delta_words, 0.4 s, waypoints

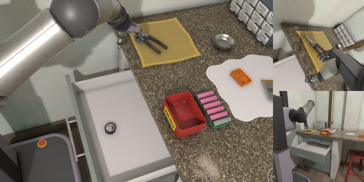R 13 651 700, -7 100 -4, 80 8 59, 67, tips 13 -1 104, 18 79 106, 3 79 105, -11 80 103. Camera 1524, 5 81 59, 100 -7 0

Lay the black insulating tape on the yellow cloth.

R left 62 down 50 near 83 tipnear 1 cw 11 tipleft 1 close 1t500500500i500500500m500500500r500500500
